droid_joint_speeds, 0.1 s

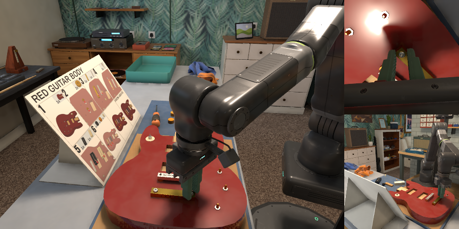R joints -59 41 65 0 74 -98, 412 463 81, 0 -1 -100, 38 92 -1, 18. Torso joints 337. Camera 307 824 471, 34 -82 -47, -92 -39 0

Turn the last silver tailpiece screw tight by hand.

[0.00, -0.01, 0.01, 0.03, -0.02, -0.65, 1.00, 0.000]
